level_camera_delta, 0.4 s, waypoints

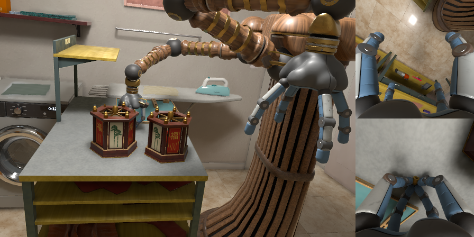R -193 525 1317, 0 100 0, -100 0 -6, 11, tips 0 -20 177, 19 4 177, 1 11 172, -12 -1 172. L 297 204 569, 0 100 0, -2 0 100, 195, tips 0 110 179, 110 0 179, 0 -110 179, -110 0 179. Base. Camera 544, 3 33 94, 99 -10 0

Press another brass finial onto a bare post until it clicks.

R500498500500500500489t500506497i492492496m499498499r501501500 B500500500
